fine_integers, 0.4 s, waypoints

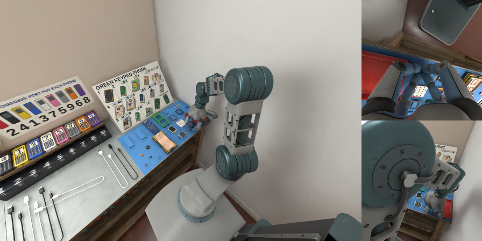R 376 -230 25, 0 20 -98, 28 94 19, 14, tips 0 -17 157, 16 0 157, 0 16 157, -16 0 158. Base. Camera 4 119 665, 54 -37 -76, -57 -82 0
37604,-22966,2505,-4429,-30634,-3047,1377,0,-1676,15731,1633,0,15740,0,1601,15743,-1598,0,15751,0,0,0

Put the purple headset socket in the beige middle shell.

37549,-23029,2390,-4447,-30634,-3029,836,0,-1168,15726,1233,0,15740,0,1201,15743,-1198,0,15751,13,1,3
